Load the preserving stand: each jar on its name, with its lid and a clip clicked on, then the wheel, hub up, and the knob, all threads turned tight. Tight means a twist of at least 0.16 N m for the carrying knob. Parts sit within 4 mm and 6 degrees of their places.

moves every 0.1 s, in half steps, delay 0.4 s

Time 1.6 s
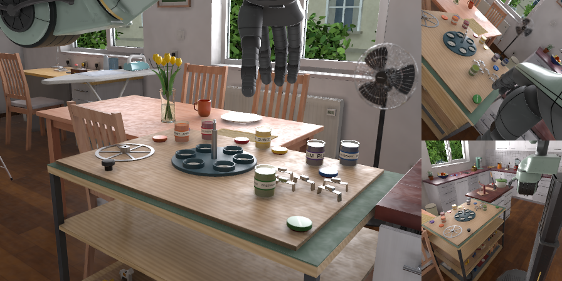C516 R521522413500600500536500593115t519487648i527625649m505626650r484626645e440497408

hold
B500500498
B500500493
B500500485
B500500478
B500500471
R498500496 B500500465
B500500459
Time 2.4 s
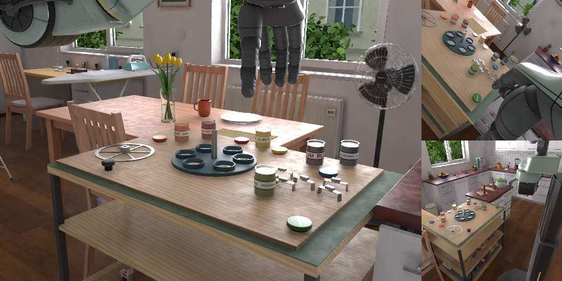C516 R521522411500600500537500593115t519487648i527625649m505626650r484626645e440497407

B500500454
B500500449
B500500445
R500498498 B500500441
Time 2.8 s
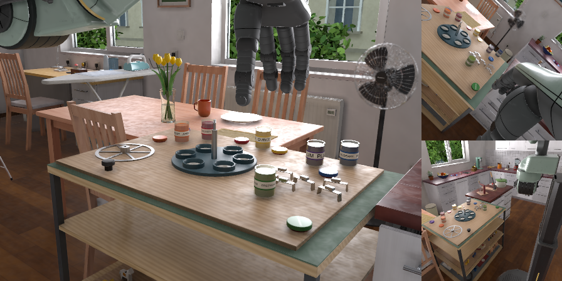C516 R519522393500600500546500589115t519487648i527625649m505626650r484626645e438497399

B500500438
B500500436
B500500434
B500500434
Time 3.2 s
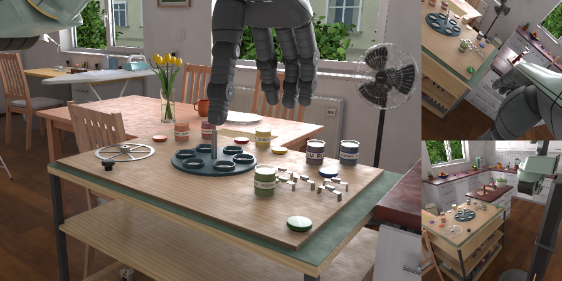C516 R512522365500600500560500580115t519487648i527625649m505626650r484626645e434497384

B500500434
B500500434
B500500435
B500500438
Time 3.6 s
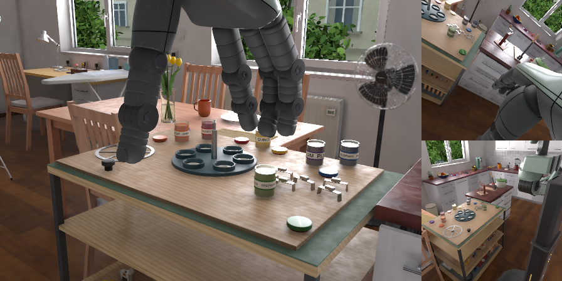C516 R498522331500600500574500567115t519487648i527625649m505626650r484626645e425497367

B500500442
R500500502 B500500446
B500500450
B500500455
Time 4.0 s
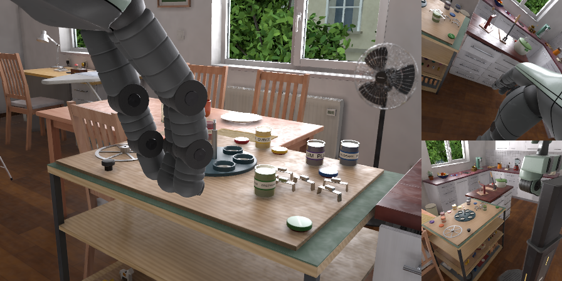C516 R477522302500600500586500550115t519487648i527625649m505626650r484626645e412497351

B500500460
B500500466
R502500502 B500500473
B500500480
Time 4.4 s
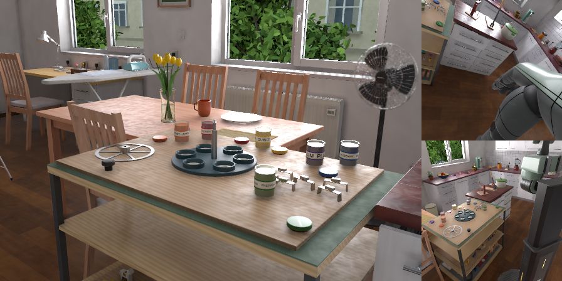C516 R455522281500600500594500535115t519487648i527625649m505626650r484626645e399497340

B500500487
R502498502 B500500494
B504500499
R502500502 B515500500
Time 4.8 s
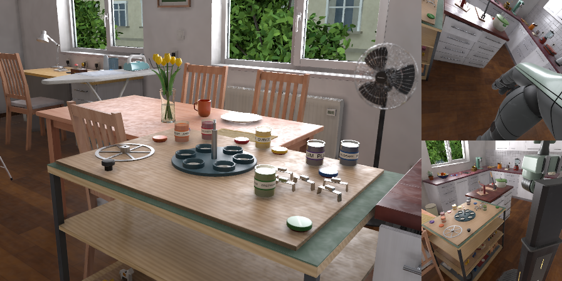C516 R441522271500600500597500526115t519487648i527625649m505626650r484626645e390497334

B528500500
B539500500
B547500501
B551500500
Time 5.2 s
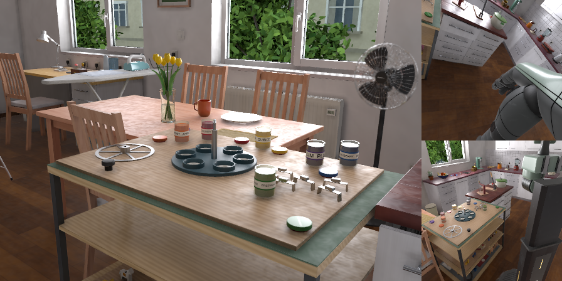C516 R439522269500600500597500524115t519487648i527625649m505626650r484626645e389497333

B551500500
B548500500
B543500500
B533500500
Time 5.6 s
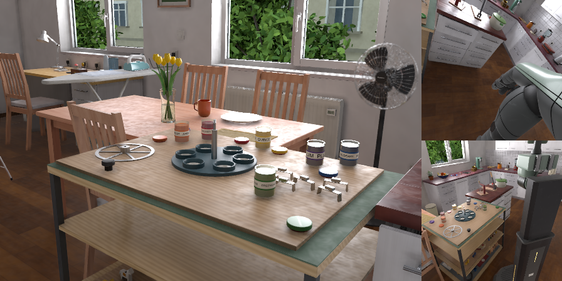C516 R458522274500600500597500524115t519487648i527625649m505626650r484626645e404497337

B521500500
hold
B502500505
B503500514
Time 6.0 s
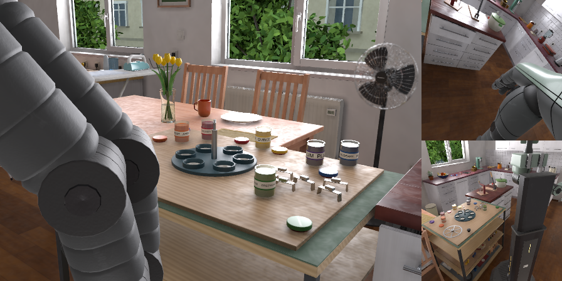C516 R478522279500600500597500524115t519487648i527625649m505626650r484626645e425497343

B506500525
B508500534
R512502507 B511500543
R504500504 B513501550
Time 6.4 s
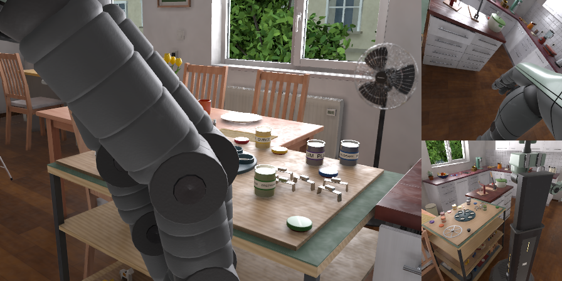C516 R482522281500600500597500525115t519487648i527625649m505626650r484626645e431497344

B514501555
B515501558
B516501560
R504500502 B516501562
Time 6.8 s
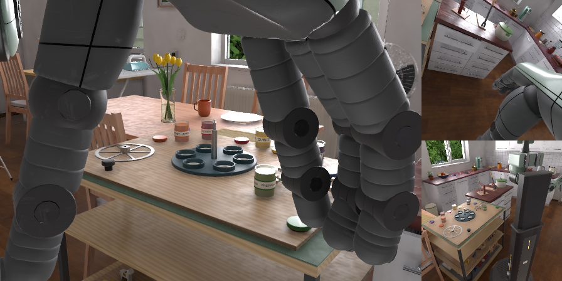C516 R504522295500600500593500536115t519487648i527625649m505626650r484626645e443498350

B515501562
B515501559
B514501554
R496498500 B513501549
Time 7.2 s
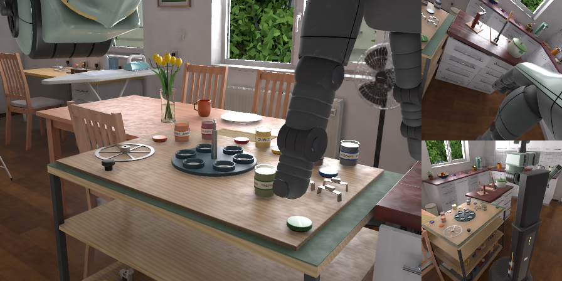C516 R533522321500600500585500553115t519487648i527625649m505626650r484626645e463498364

B511501542
B509501534
B506500525
R496498496 B504500516
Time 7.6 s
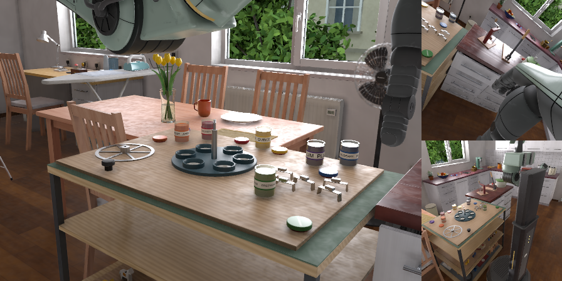C516 R557522352500600500574500567115t519487648i527625649m505626650r484626645e480497382

R494498494
hold
hold
hold
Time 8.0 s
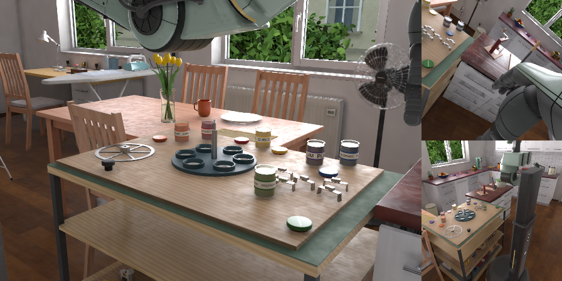C516 R567522370500600500567500574115t519487648i527625649m505626650r484626645e489498394

hold
hold
Rr500498500
Ri502500500m501500500r500477500
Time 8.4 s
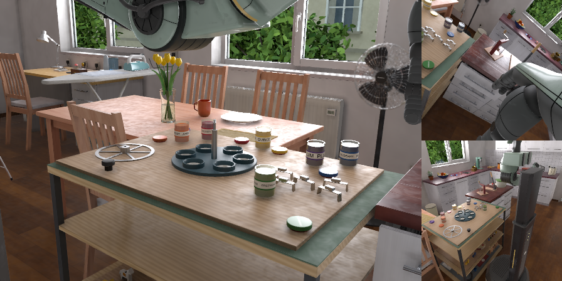C516 R567522370500600500567500574115t519487648i527625649m505626650r484626645e490497395

Ri503500500m502500500r501439484
Rm503500500r502427449
Rr502449438
Rr502482452
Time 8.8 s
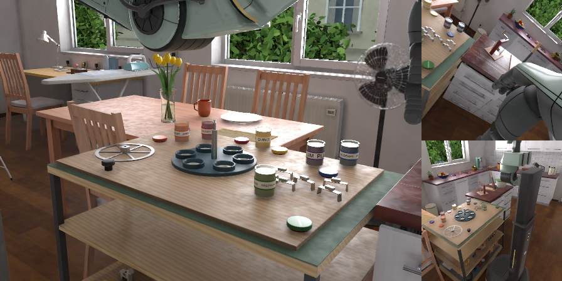C516 R567522371500600500567500574115t519487648i527625649m505626650r484625646e490497395

Rr501501483
Rr501500494
R500500504t500502501i500496501m500498500
R499508520500502500500t500505501i500492501m500495500
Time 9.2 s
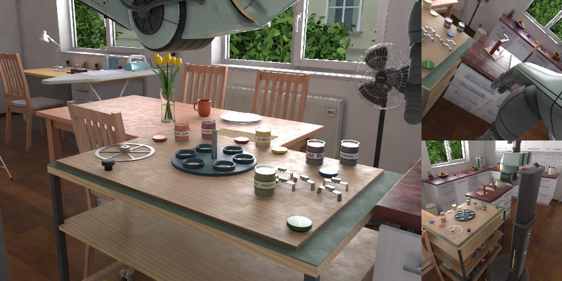C516 R567522371500600500567500574115t519487647i530625649m508626650r486548592e490497395

R497516542500504500500t500508501i500490501m500492500
R497528568500506500500t500510501i501489500m500490500
R496536588500508500500t500510501i501490500m500489500
R493540596500510500500t500507500i500490499m500489500
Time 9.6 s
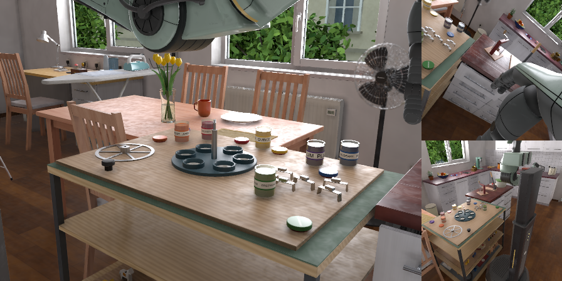C516 R567522371500600500567500574115t519488648i530623650m508625650r487548581e490498395

R491540598500510500500t500505499i500491500m500489500
R489540597502508502500t500503498i500496500m500495500
R489540597502508502500t500506499i500497500m500495500
R489542597502510500500t500504500m500496500
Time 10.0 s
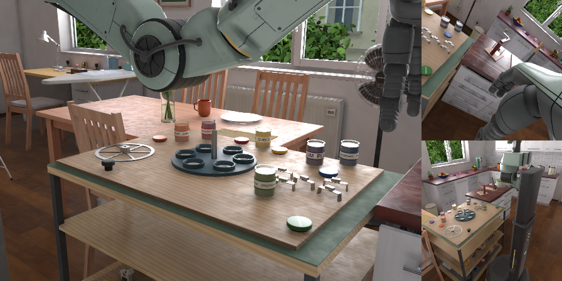C516 R566529387500600499571500570091t520500651i531609650m508612650r487548580e488512404

R487542597502510500500t500505500
R485540597500510500500t500504500i500498500m500499500r500500499
R485540597500508500500t500514500i500493500m500494499r500500497
R483540597502508500500t500502500i500501500m501500500r499500500
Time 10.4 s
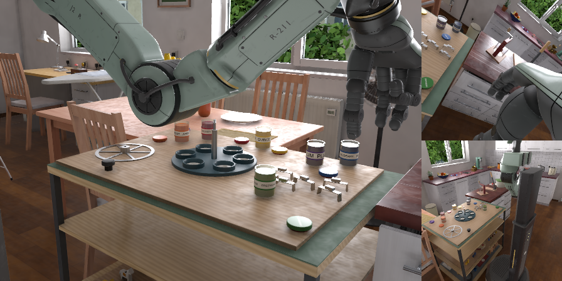C516 R564538409500600499576500565078t520506649i531602650m508604650r487548580e483528418

R481540597502510500500i500502500m500501500r500500501
R481540595500510500500
R479540595500508500500
R477542597502508500500
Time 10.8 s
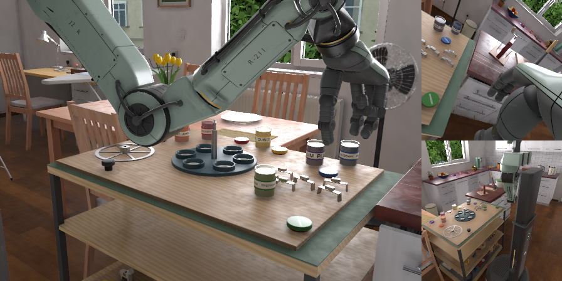C516 R561547431500600499581500559065t520514649i531598650m508599649r487548578e476540432

R477542597502510500500
R475540594500510500500
R475540594500510500500
R473540594500510500500
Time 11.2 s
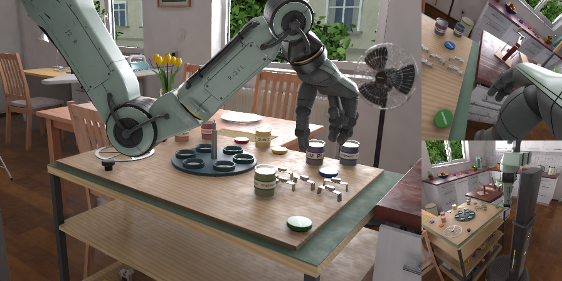C516 R556556453500600500585500553071t520511649i531601650m508602650r487548580e467549445

R471540594500508500500
R469542592502508500500
R469542592502510500500
R469542590500510498500
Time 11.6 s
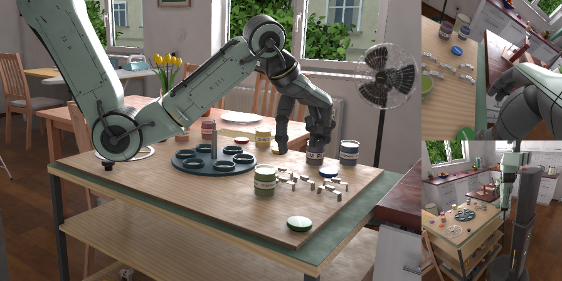C516 R550566474500600499589501545071t520511649i531601650m508602650r487548580e456555455

R470542586500508498500
R473538572502506500500
R478532557502506500500
R485526537
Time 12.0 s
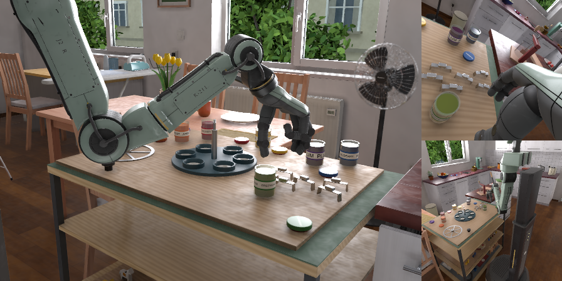C516 R544575495500600499592501539071t520511649i531601650m508602650r487548580e446559462

R492520522
R495510510
hold
hold
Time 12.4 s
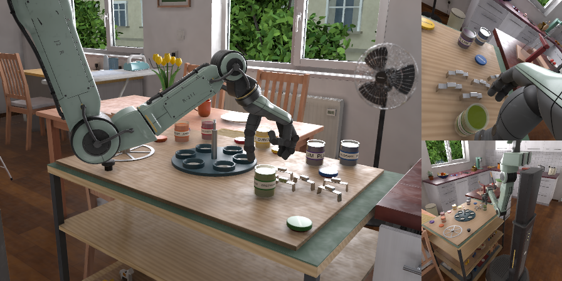C516 R538583510500600500594500534071t520511649i531601650m508602650r487548580e439561466

hold
R502514496
R503528492500502500500
R501538492
R500542496500500500500t500502500i500498500m500498500
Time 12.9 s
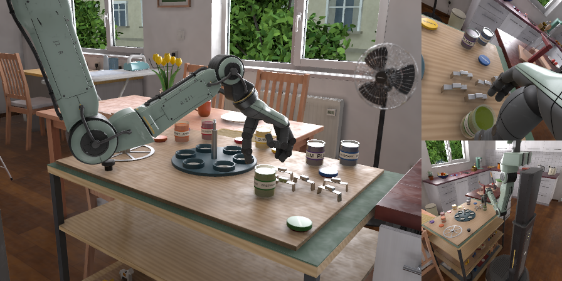C516 R537585512500600500594500534071t520511649i531601650m508602650r487548580e438561466

R500536498t500505500i500495500m500495500
R500526500i500495500
R500516500t500505500i500495500m500495500
R500510500t500504500i500495500m500495500
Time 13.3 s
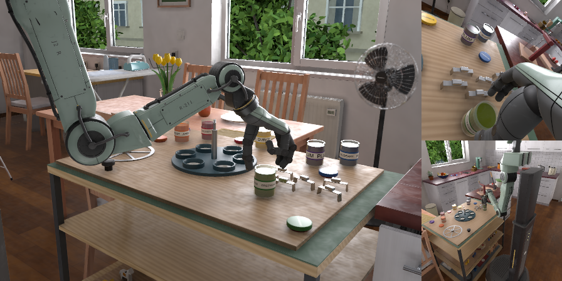C516 R538590510500600500594500533071t520511649i531601650m508602650r487548580e436561465

Rt500504500i500495500m500495500
Rt500504500i500495500m500495500
Rt500504500i500495500m500495500
Rt500499500i500499500m500495500
